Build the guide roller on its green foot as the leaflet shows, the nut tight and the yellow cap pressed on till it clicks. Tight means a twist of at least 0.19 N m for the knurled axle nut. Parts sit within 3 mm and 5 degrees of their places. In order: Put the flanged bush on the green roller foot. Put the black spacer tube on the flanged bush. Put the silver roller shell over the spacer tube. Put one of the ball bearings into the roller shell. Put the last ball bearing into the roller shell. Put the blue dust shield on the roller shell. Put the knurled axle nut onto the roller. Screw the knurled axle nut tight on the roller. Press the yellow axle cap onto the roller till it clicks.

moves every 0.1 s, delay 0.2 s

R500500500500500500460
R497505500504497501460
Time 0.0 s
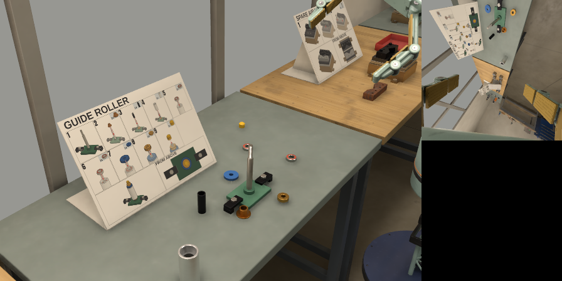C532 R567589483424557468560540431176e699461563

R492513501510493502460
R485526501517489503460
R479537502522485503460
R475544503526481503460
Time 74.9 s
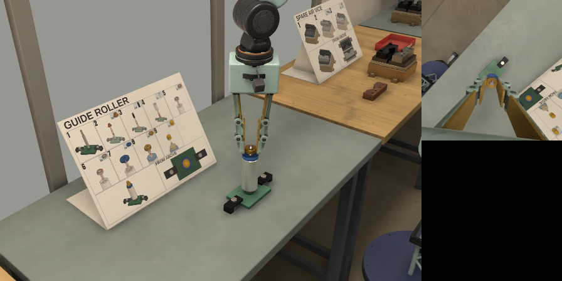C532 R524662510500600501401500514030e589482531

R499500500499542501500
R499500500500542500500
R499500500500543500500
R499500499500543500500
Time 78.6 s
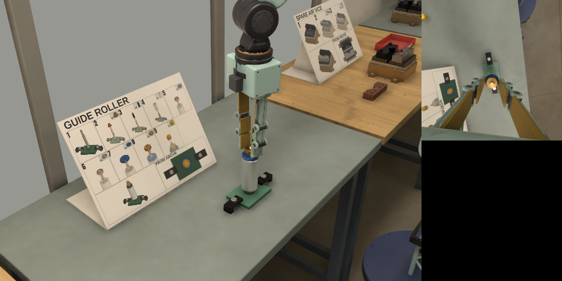C532 R524663510500600500552500415042e589482531

R500500500500458500500
R500500500500458500500
R500500500500457500500
R500500500500457500500
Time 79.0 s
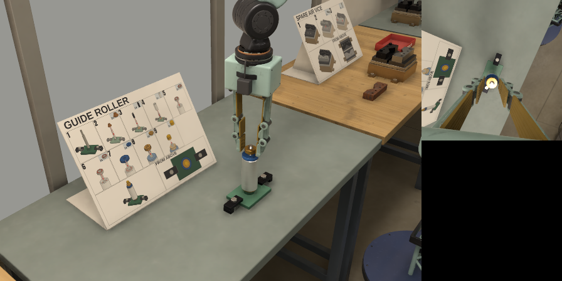C532 R524663510500600500592500460042e589482531

R500500500500457500500
R500500500500458500500
R500500500500458500500
R500500500500458500500
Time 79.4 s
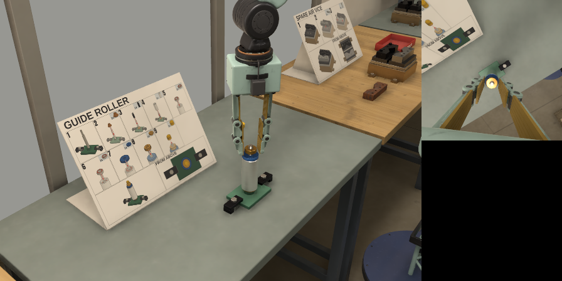C532 R524663510500600500598500522042e589482531

R500500500500458500500
R500500500500458500500
R500500500500458500500
R500500500500457500500
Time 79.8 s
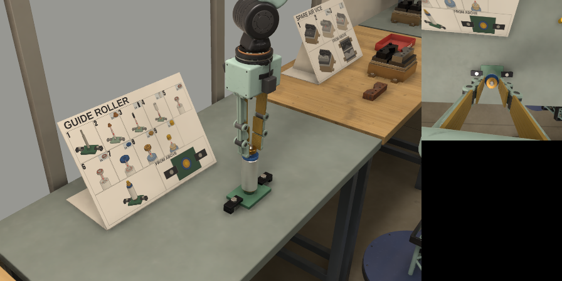C532 R524663510500600500567500574042e589482531

R500500500500458500500
R500500500500458500500
R500500500500458500500
R500500500500457500500
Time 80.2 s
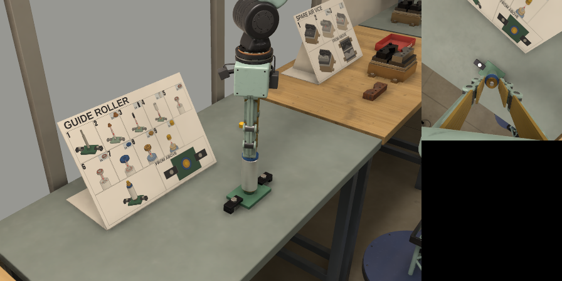C532 R524663510500600500519500598042e589482531

R499500500500458500500
R499500500500458500500
R500500500500458500500
R501500500500457500500
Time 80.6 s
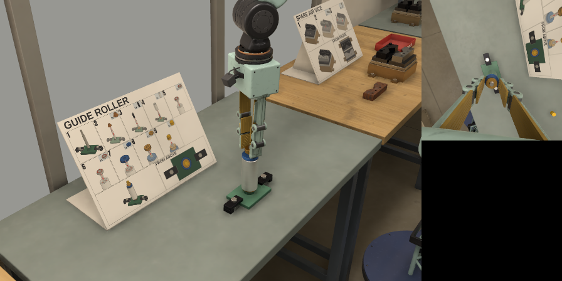C532 R523663510500600500458500591042e589482531

R500500500500457500500
R500500500500458500500
R500500500500458500500
R500500501500458500500
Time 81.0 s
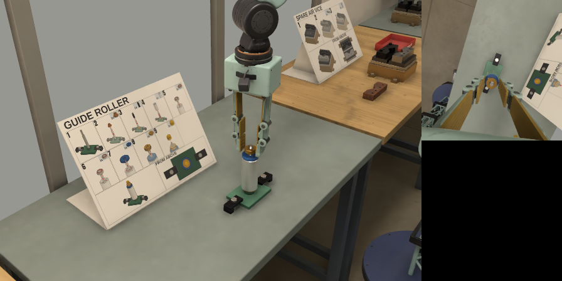C532 R523663510500600500413500549042e589482531

R500500500500458500500
R500500500500458500500
R500500500500458501500
R500500500500457501500
